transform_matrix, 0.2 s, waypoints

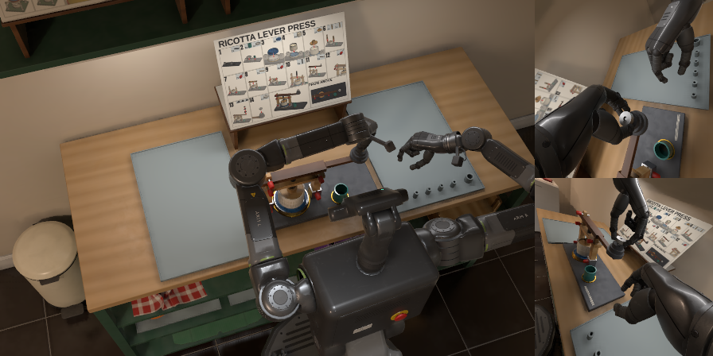R 352 -327 181, 1 37 -93, 76 60 25, 15, tips 15 26 124, 15 69 125, 7 43 74, -10 41 66, -22 39 60. L 418 -196 241, 0 5 -100, -64 77 4, 21, tips 16 -29 124, 24 -65 125, 6 -65 125, -10 -40 62, -21 -40 56. Base. Camera -410 425 1708, 48 -19 -86, -35 -94 1
right matrix: -0.647 0.763 0.014 0.352 0.711 0.596 0.374 -0.327 0.277 0.252 -0.927 0.181; gripper: 0.015; thumb: 0.015 0.026 0.124; index: 0.015 0.069 0.125; middle: 0.007 0.043 0.074; ring: -0.010 0.041 0.066; little: -0.022 0.039 0.060
left matrix: -0.768 -0.641 0.002 0.418 -0.640 0.767 0.050 -0.196 -0.034 0.037 -0.999 0.241; gripper: 0.021; thumb: 0.016 -0.029 0.124; index: 0.024 -0.065 0.125; middle: 0.006 -0.065 0.125; ring: -0.010 -0.040 0.062; little: -0.021 -0.040 0.056
base: 0.000 0.000 0.000

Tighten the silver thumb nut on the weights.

right matrix: -0.647 0.763 0.014 0.352 0.711 0.596 0.374 -0.327 0.277 0.252 -0.927 0.180; thumb: 0.016 0.026 0.124; index: 0.015 0.068 0.125; little: -0.021 0.039 0.059
left matrix: -0.970 -0.244 0.004 0.419 -0.244 0.969 0.047 -0.198 -0.016 0.045 -0.999 0.241; gripper: 0.007; thumb: 0.017 -0.048 0.118; index: 0.022 -0.055 0.122; middle: 0.006 -0.056 0.121; ring: -0.010 -0.040 0.059; little: -0.021 -0.040 0.055
